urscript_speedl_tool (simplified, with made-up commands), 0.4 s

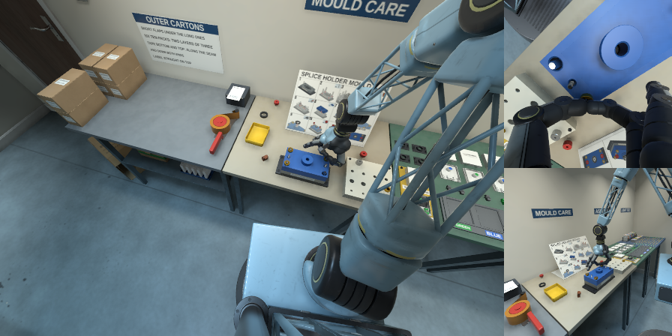R 338 732 495, 1 100 0, -54 0 84, 0, tips 0 -13 149, 30 107 171, 0 6 150, -30 109 168. Base. Camera 789, 0 85 52, 100 0 0

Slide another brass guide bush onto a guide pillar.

speedl(in_tool([0.000, -0.001, -0.049, 0.00, 0.00, 0.00]), a=5)
rq_move(243)
set_thumb([0.000, -0.012, 0.002])
set_index([0.000, 0.020, -0.012])
set_middle([0.000, 0.013, 0.002])
set_ring([0.000, 0.016, -0.010])
set_base([0.000, 0.000, 0.000])
